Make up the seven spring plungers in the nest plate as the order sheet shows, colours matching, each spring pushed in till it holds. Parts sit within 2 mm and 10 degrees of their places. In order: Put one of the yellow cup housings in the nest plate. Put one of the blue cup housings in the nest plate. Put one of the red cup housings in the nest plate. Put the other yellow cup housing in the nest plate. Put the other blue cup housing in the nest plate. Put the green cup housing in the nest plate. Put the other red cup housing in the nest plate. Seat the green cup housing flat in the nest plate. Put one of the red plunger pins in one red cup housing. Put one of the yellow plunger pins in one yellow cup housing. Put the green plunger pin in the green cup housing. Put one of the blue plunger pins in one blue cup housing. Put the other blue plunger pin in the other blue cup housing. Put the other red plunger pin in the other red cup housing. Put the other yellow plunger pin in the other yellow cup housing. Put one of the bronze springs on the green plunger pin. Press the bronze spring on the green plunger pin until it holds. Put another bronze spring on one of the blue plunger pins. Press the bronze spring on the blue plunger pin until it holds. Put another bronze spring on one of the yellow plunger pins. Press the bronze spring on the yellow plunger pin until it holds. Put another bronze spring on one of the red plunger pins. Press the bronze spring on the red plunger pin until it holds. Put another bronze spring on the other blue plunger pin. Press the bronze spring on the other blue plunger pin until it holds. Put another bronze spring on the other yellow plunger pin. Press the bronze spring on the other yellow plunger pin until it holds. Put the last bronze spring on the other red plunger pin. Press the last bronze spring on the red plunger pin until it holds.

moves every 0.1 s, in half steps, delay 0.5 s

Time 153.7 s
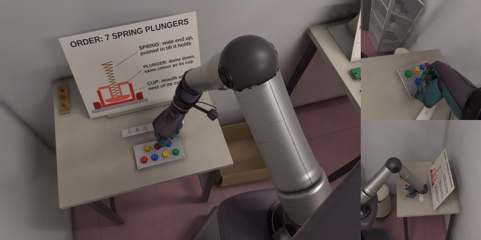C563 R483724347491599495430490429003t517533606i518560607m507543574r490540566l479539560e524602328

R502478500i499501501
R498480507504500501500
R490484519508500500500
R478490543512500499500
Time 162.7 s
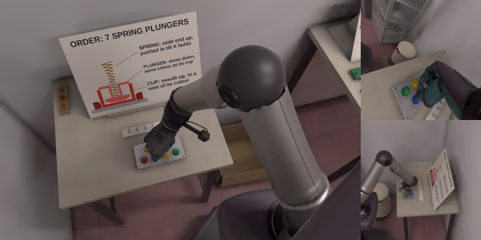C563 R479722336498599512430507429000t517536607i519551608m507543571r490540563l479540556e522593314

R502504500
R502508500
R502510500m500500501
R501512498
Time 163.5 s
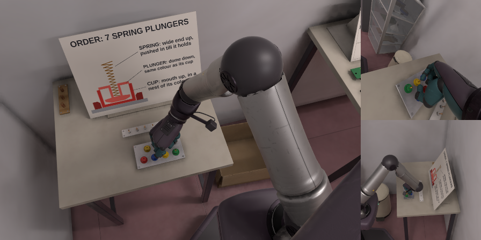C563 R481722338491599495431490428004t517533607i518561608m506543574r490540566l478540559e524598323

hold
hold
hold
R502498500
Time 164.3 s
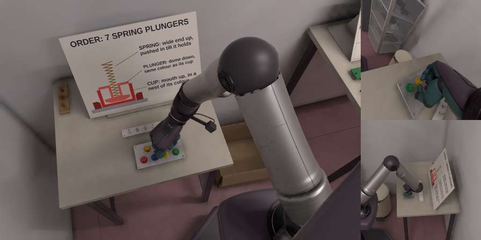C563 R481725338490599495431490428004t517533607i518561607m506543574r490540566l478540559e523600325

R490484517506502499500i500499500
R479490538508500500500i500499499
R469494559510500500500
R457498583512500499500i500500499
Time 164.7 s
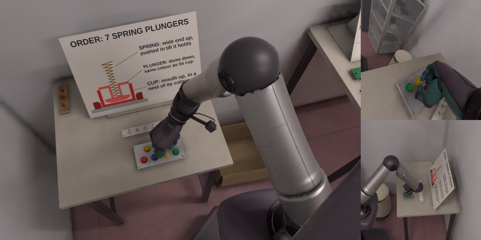C563 R481724338491599495431490428004t517533607i518561608m506543574r490540566l478540559e523599324

R450500597514500499500
R448504597515502501500
R455512583513502501500
R469520557
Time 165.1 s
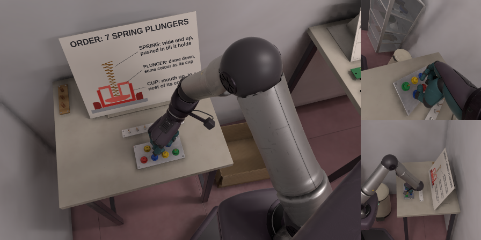C563 R479721340491600498430492429004t517533607i518561609m506543574r490540566l478540559e523598323

R483524533506500501500
R493518514
hold
hold
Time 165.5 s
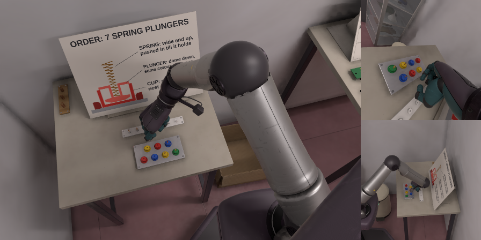C563 R471721355492600504430497428004t517533607i518561608m506543574r490540566l478540559e519603326

hold
hold
hold
hold
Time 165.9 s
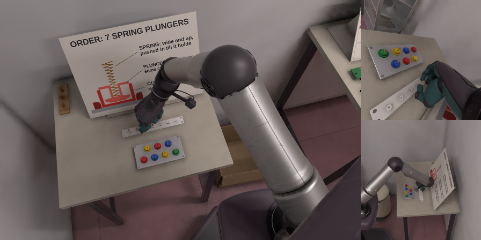C563 R467725363492599508430500429004t517533607i518561608m506543574r490540566l478540559e517608329

hold
Rt500505500i501495500
hold
R504500499i500495500
Ri500495500
Ri500495500
Rt500501500
Rt500504500
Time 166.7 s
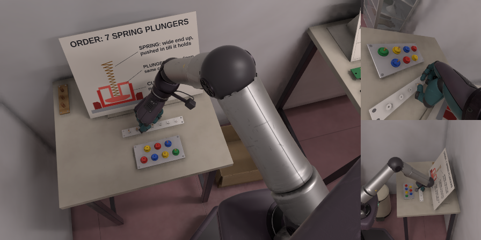C563 R467725363491599508430500429002t517534607i518560608m506543574r490540566l478540559e516609329

Rt500501499i500498499m500501500
Rm500501498r500500499l501500499
Rr500500498l501500498
Rm500500497r500500497
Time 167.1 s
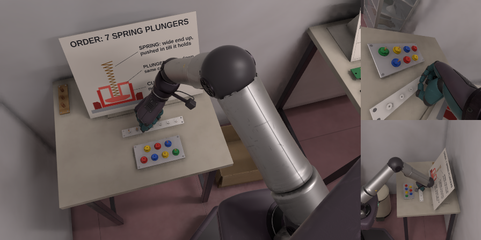C563 R467726363491599508430500429000t517538607i519554609m506543574r490540566l478540559e516609329

hold
hold
hold
hold
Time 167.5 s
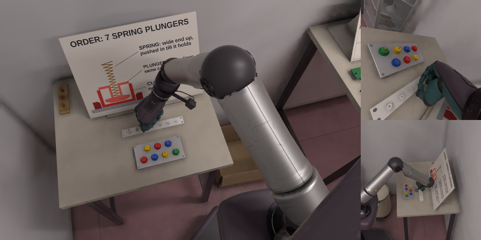C563 R467726363491599508430500429000t517538607i519553609m506544573r490540566l478540559e516609329

hold
R501496498
R501494498
R501490498
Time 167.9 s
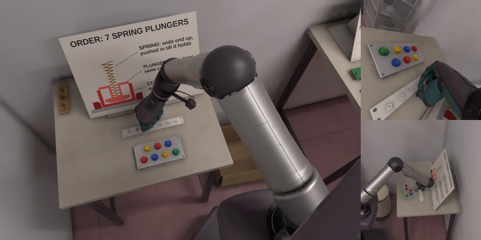C563 R467726363491599508430500429000t517538607i519552608m506544571r490540563l479540557e516609329

R502486500
R501478498
R503470495
R506466482501500498500e512472483
R509468463503500497500e512462472
R514474441503500495500
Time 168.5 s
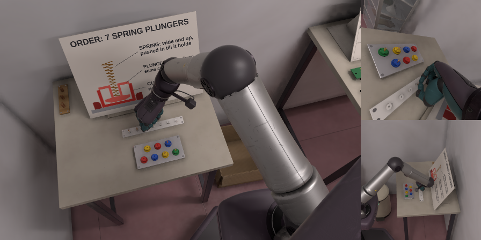C563 R467725363491599508430500429000t517538607i519552608m506544571r490540563l479540557e517608329

R518484423504500493500
R519492419504500493500
R518498423504500493500
R516500438505500495500
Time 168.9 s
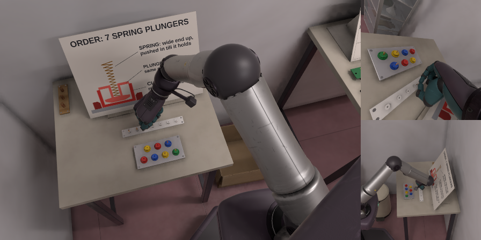C563 R468721362492599509430501429000t517538607i519552608m506544571r490540563l479540557e517606327

R512504456505502495500
R507504471503502495500
hold
hold
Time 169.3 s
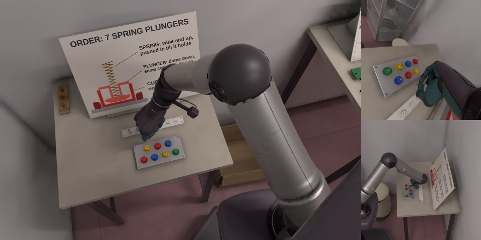C563 R470718350495599511430505429000t517538607i519552608m506544571r490540563l479540557e519599320

hold
hold
hold
hold
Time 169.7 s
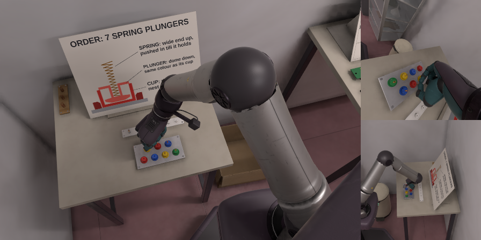C563 R472719344498599513430508429000t517538607i519552608m506544571r490540563l479540557e519595315

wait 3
R501502498
R501504498
R503506497
R504508499
R504508499
R502506500
R500504498
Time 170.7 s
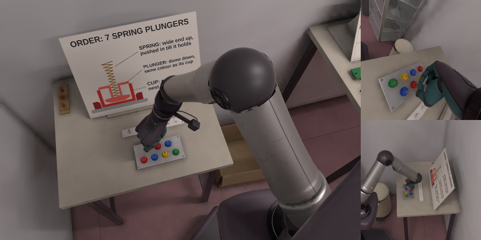C563 R472719343499599513430509429000t517538607i519552608m506544571r490540563l479540557e519595315

R498502499
hold
R500500498
R502500500
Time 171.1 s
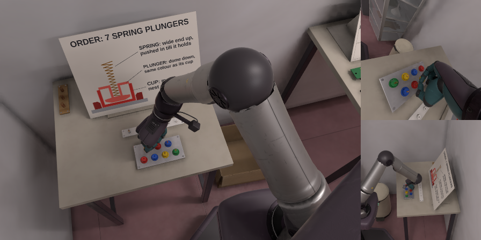C563 R472721343499599513430509429000t517538607i519552608m506544571r490540563l479540557e518596315

hold
R504500501
hold
R502500500
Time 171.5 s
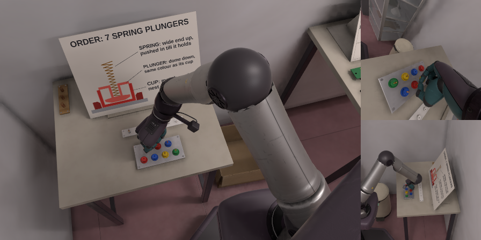C563 R472721343499599513430509429000t517538607i519552608m506544571r490540563l479540557e518596316

hold
hold
hold
hold
hold
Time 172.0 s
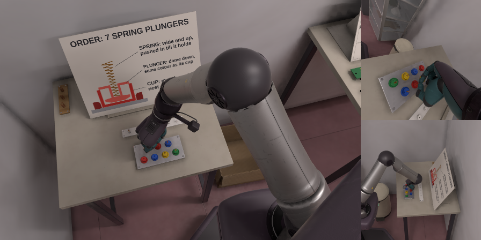C563 R472722343499599513430509429000t517538607i519552608m506544571r490540563l479540557e518596316

hold
R501500498
hold
R501502498
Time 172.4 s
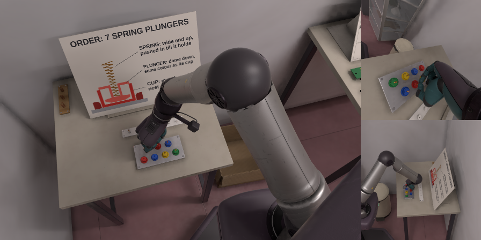C563 R472722344499599513430509429000t517538607i519552608m506544571r490540563l479540557e518596316

R501502498
R503502497
hold
hold
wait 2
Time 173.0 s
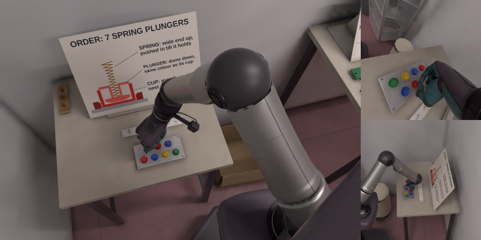C563 R472722343499599513430509429000t517538607i519552608m506544571r490540563l479540557e518597316

R502496500i500500499
R502492501498498500500t501500500i500499500
R510492506491498504500t500498500i500502500
R515494513483498508500t500495500i500504500
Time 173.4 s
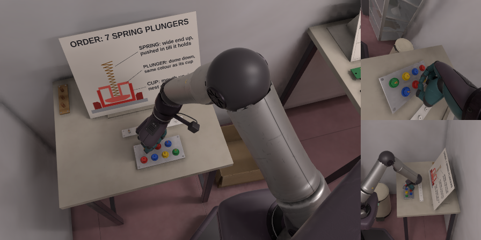C563 R472723343499599513430509429000t517538607i519552608m506544571r490540563l479540557e518597316

R518496514474500513500t500494500i499509500m500500501r500500501l500500501
R515498513470500513500t500497500i499507500m500500502r500500502
R510500508476500510500l500500502
Rt500501500m500500502r500500502
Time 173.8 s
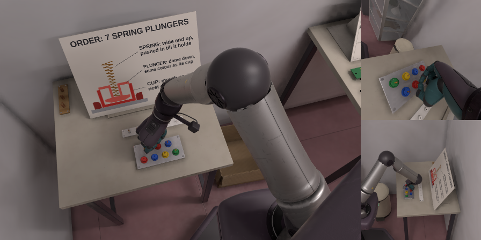C563 R472722343499599513430509429000t517538607i519552608m506544571r490540563l479540557e518597316

R502502501m500500502
R502506500
R502508500
R501510498
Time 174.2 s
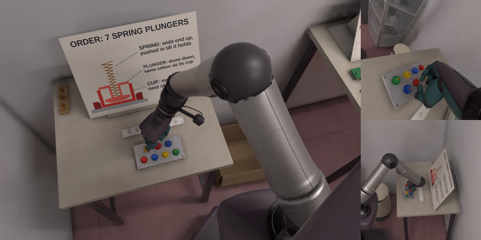C563 R474722345494600501430497429004t517532607i518560608m506544572r490540564l479540558e520600322

R501510498
R501510498
R502508500
R502506500
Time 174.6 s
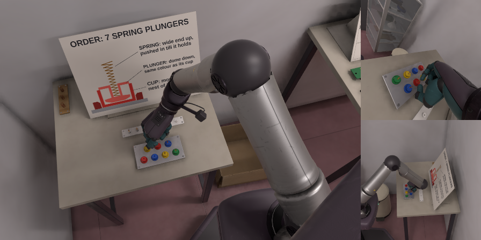C563 R474722345491599495430490429004t517533607i518561608m506543574r490540566l479540559e521602325

hold
hold
hold
R502500500
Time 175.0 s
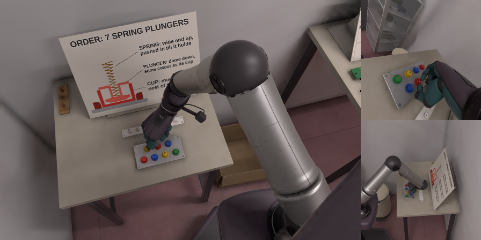C563 R474724345491599495430490429004t517533607i518561608m506543574r490540566l479540559e520603326

R502494500i499500501
R504488499
R502480500
R497480505502500501500
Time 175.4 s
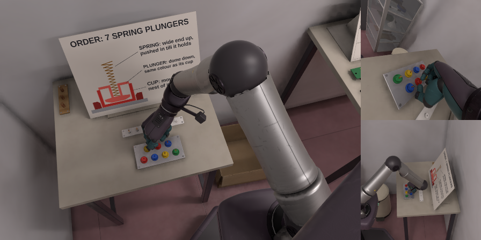C563 R474724345491599495430490429003t517533607i518561607m506543574r490540566l479540559e520603327

R490484511504500501500
R479490524508500500500
R468494537512500499500
R453498551514500499500
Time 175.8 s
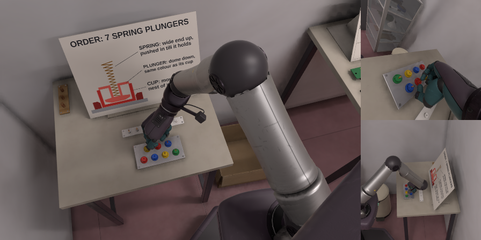C563 R474724345491599495430490429003t517533607i518561608m506543574r490540566l479540559e520603326

R445500561515500501500
R447508560515500501500
R455516550513500501500
R471522534
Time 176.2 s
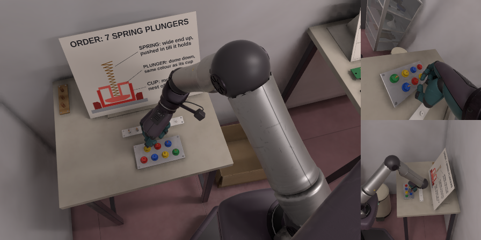C563 R473721347491600497430492429003t517534607i518561608m506543574r490540566l479540559e520602325

R484522518
hold
hold
R502502500
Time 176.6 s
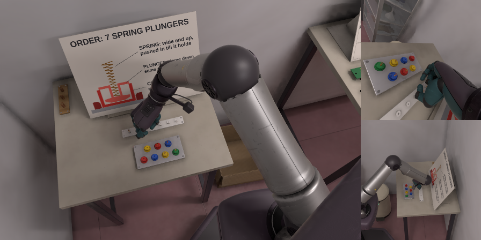C563 R465722357491600504430497428003t517534607i518561608m506543574r490540566l479540559e516606326

R502500500
hold
hold
hold
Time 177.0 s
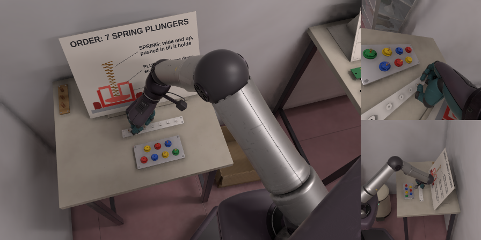C563 R461725361491599508430500428003t517534607i518561608m506543574r490540566l479540559e513610328

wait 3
Rt500504500i501495500
hold
Rt500504500i501494500
Ri500494500
hold
Rt500501500
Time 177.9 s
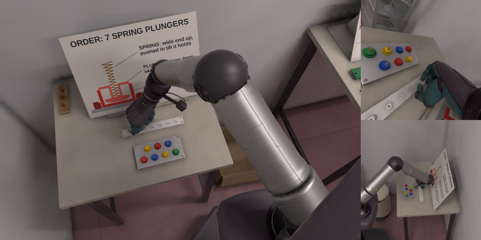C563 R460726361491599508430500428003t517534607i518561608m506543574r490540566l479540559e513610328

Rt500499499i500499499
Rt500500498i500498498m500500499r500500499l500500499
Rt500501499m500500498r500501498l500500498
Ri500498499m500500497
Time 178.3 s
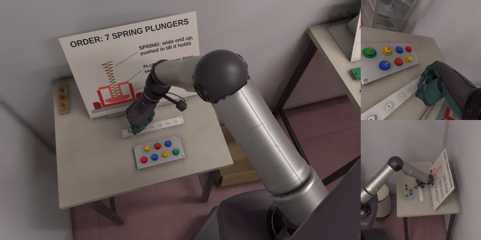C563 R460726361491599508430500428000t517538607i519554609m506543574r490540566l479540559e513610328

R502496500r500500498
R502492500e506496501
R502488500m500500499l501500499e506494501
R503482497e507490496
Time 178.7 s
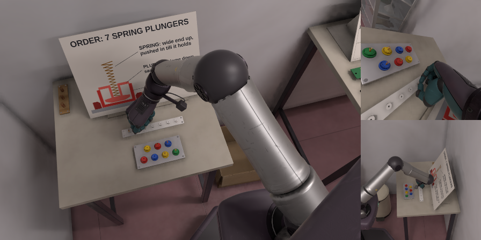C563 R460726361491599508430500428000t517537606i519552608m506543574r490540566l479540559e513610328

R503474495e506484490
R503468489501502498500e506478484
R510466473e508468475
R517472453503500495500
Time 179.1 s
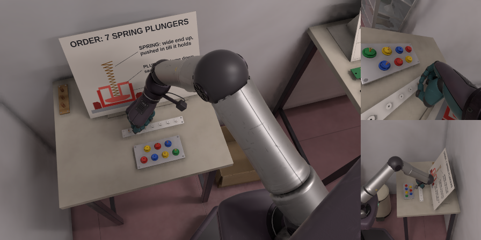C563 R460725361491599508430500428000t517537606i519552608m506543571r490540563l478540557e514610328

R524480428503500495500
R529488410503500495500
R532494404503500495500
R532496404503500495500
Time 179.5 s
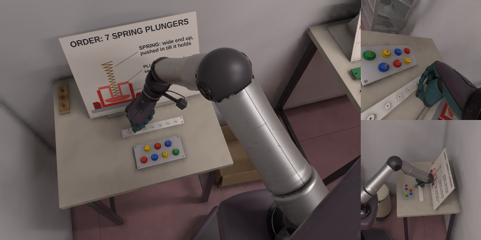C563 R461722361491599508430500428000t517537606i519552608m507544570r490540563l479540557e515608327

R528498415503500495500
R524500428503500495500
R518504448503500495500
R512506466503500495500
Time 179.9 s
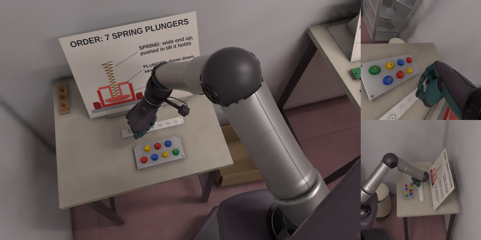C563 R464719352494599510430503429000t517537606i519552608m507544570r490540563l479540557e517600320

R507504480503500495500
hold
hold
hold
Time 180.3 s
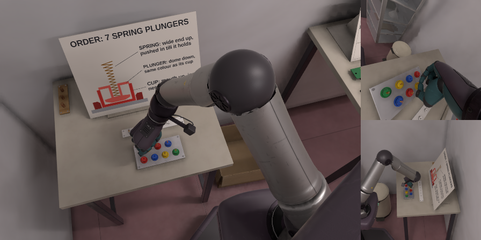C563 R468718338496599512430506429000t517537606i519552608m507544570r490540563l479540557e519594313

hold
hold
hold
hold
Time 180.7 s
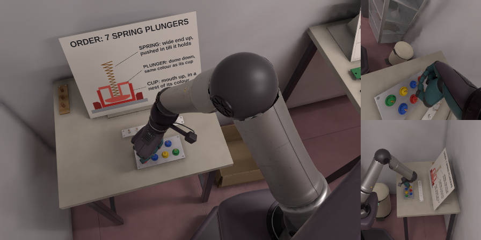C563 R470719334499599513430509429000t517537606i519552608m507544570r490540563l479540557e518593311

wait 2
R502502500
R504504499
R504506499t500503499i500499500r500501499
R506508499
R504508499
hold
R500502500
R500502500
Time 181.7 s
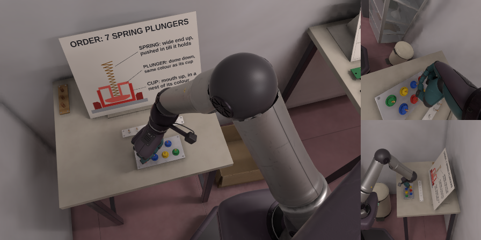C563 R470720334499599513430509429000t517537606i519552608m507544570r490540563l479540557e518593311

R500502500
hold
hold
R502500500
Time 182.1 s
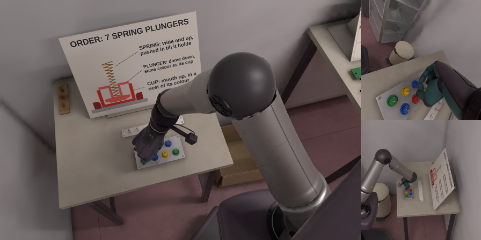C563 R470721334499599513430509429000t517538607i519552609m507544570r490541562l479540556e518594311

hold
hold
hold
hold
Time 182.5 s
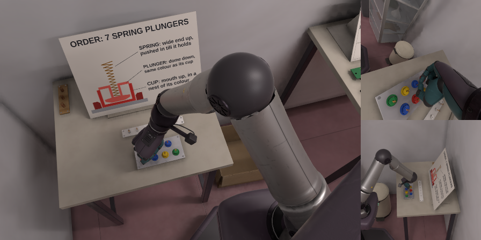C563 R470721334499599513430509429000t517538606i519552609m507544570r490541562l479540556e517594312

hold
hold
hold
R501494498
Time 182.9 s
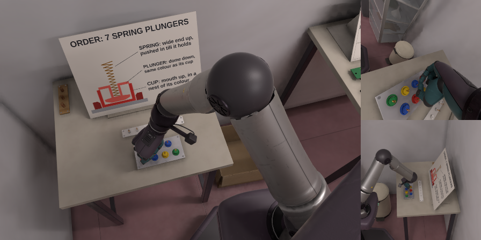C563 R470722334499599513430509429000t517538606i519552609m507544570r490541562l479540556e517594312

R501490498
R501486498
R501486498
R501488498
